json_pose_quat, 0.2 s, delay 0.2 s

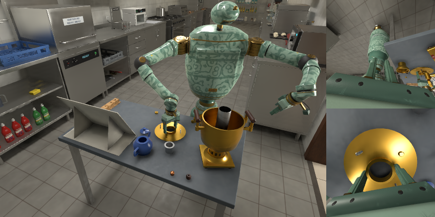R 402 -285 27, 0 -1 -100, 68 -74 1, 76. L 433 299 206, -43 -27 -86, 54 -84 -1, 21. Base. Camera 1390 -265 788, -85 -6 -52, -7 100 0
{"right": {"position": [0.402, -0.285, 0.027], "rotation": [0.003, 0.931, 0.364, 0.000], "gripper": 0.076}, "left": {"position": [0.433, 0.299, 0.206], "rotation": [0.070, 0.926, 0.272, -0.252], "gripper": 0.021}, "base": [0.000, 0.000, 0.000]}

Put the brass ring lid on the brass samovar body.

{"right": {"position": [0.398, -0.276, 0.098], "rotation": [0.003, 0.924, 0.382, 0.002], "gripper": 0.065}}
